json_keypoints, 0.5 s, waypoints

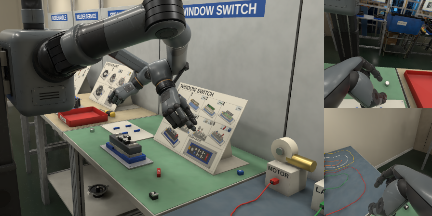R 411 -358 228, 46 -46 -76, -78 -62 -10, 23, tips 17 19 124, 26 74 125, 6 44 75, -13 40 67. L 459 276 163, -9 67 -73, 96 25 11, 15, tips 17 -25 123, 25 -68 125, 6 -44 75, -13 -41 66. Base. Camera -178 -1046 521, 55 79 -26, 82 -57 2
{"right": {"points": [355.7, -303.2, 318.6, 427.9, -345.0, 229.8, 394.1, -371.7, 225.4], "thumb": [17.0, 19.0, 123.7], "index": [26.0, 73.8, 124.8], "middle": [5.6, 43.9, 74.8], "ring": [-13.1, 40.4, 67.1]}, "left": {"points": [469.3, 195.7, 251.2, 475.6, 280.7, 165.0, 442.0, 272.1, 161.1], "thumb": [17.3, -24.6, 123.2], "index": [25.4, -68.4, 125.3], "middle": [5.6, -43.7, 74.9], "ring": [-13.1, -40.6, 66.3]}, "base": [0.0, 0.0, 0.000]}

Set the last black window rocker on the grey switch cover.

{"right": {"points": [378.4, -244.5, 258.1, 443.8, -297.6, 170.0, 404.3, -302.8, 154.2], "thumb": [17.0, 19.3, 123.7], "index": [25.7, 73.6, 125.5], "middle": [5.6, 43.9, 74.9], "ring": [-13.1, 40.5, 67.1]}, "left": {"points": [469.7, 195.8, 251.4, 476.2, 280.9, 165.2, 442.1, 272.1, 161.2], "thumb": [17.4, -24.4, 123.2], "index": [25.6, -68.9, 125.2], "middle": [5.6, -43.8, 74.5], "ring": [-13.3, -40.6, 66.4]}}
